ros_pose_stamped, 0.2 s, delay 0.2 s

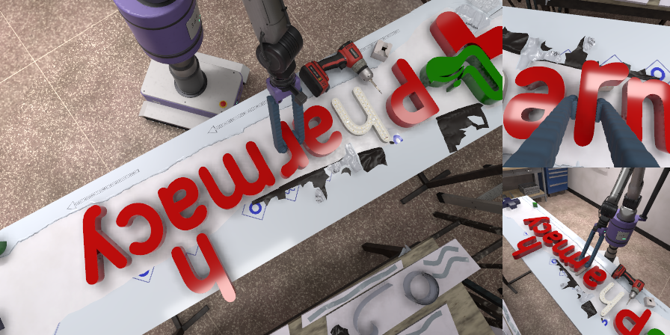R 623 -413 1022, 23 -24 -94, -71 -70 0, 37. Camera 574 -728 2131, -5 17 -98, 96 27 0
pose: {position: {x: 0.6231, y: -0.4129, z: 1.0219}, orientation: {x: 0.910, y: -0.379, z: 0.155, w: 0.067}}
gripper: {position: 0.0367}

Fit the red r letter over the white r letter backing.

pose: {position: {x: 0.6190, y: -0.4059, z: 0.9852}, orientation: {x: 0.910, y: -0.379, z: 0.155, w: 0.067}}
gripper: {position: 0.0000}
